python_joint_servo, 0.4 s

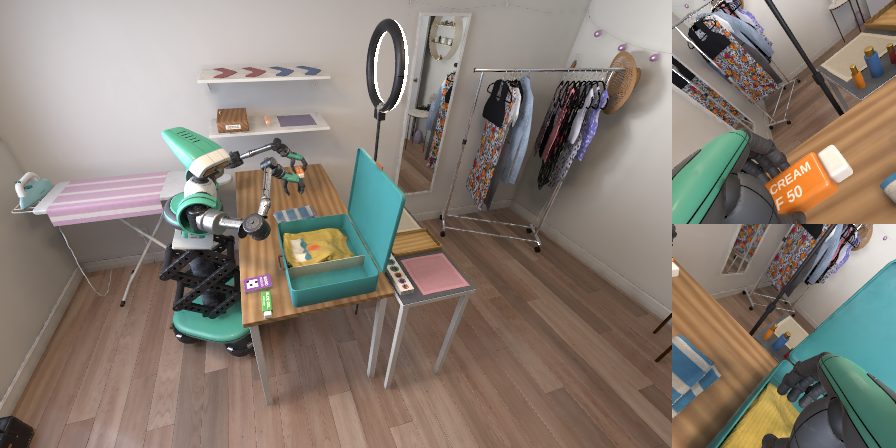R joints 103 40 -60 113 66 -95 54, 522 -73 1079, 8 2 -100, 98 20 9, 44, tips 15 17 124, 21 76 125, 4 77 125, -13 77 122, -28 78 109. L joints 84 61 -50 100 60 -76 33, 623 301 1014, 14 0 -99, -99 0 -14, 40, tips 15 -17 124, 21 -71 125, 4 -71 125, -12 -72 122, -27 -88 110. Torso joints 178. Base. Camera 322 -1514 1895, 24 78 -58, 96 -28 2
right.servo_j([1.791, 0.690, -1.047, 1.967, 1.151, -1.659, 0.938])
right.gripper.move(0.044)
right.move_thumb(0.015, 0.017, 0.124)
right.move_index(0.021, 0.076, 0.125)
right.move_middle(0.004, 0.077, 0.125)
right.move_ring(-0.013, 0.077, 0.122)
right.move_little(-0.028, 0.078, 0.109)
left.servo_j([1.467, 1.065, -0.881, 1.752, 1.054, -1.332, 0.570])
left.gripper.move(0.040)
left.move_thumb(0.015, -0.017, 0.124)
left.move_index(0.021, -0.071, 0.125)
left.move_middle(0.004, -0.071, 0.125)
left.move_ring(-0.012, -0.072, 0.122)
left.move_little(-0.027, -0.088, 0.110)
torso.move(0.178)
base.move(0.000, 0.000, 0.000)

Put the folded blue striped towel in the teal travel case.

right.servo_j([1.762, 0.662, -1.085, 2.056, 1.084, -1.671, 1.056])
right.gripper.move(0.057)
right.move_thumb(0.015, 0.010, 0.124)
right.move_index(0.021, 0.083, 0.125)
right.move_middle(0.004, 0.083, 0.125)
right.move_ring(-0.013, 0.084, 0.122)
right.move_little(-0.027, 0.085, 0.109)
left.servo_j([1.470, 1.067, -0.881, 1.753, 1.056, -1.334, 0.570])
left.gripper.move(0.025)
left.move_thumb(0.016, -0.032, 0.122)
left.move_index(0.021, -0.063, 0.124)
left.move_middle(0.004, -0.068, 0.124)
left.move_ring(-0.012, -0.070, 0.121)
left.move_little(-0.027, -0.089, 0.109)
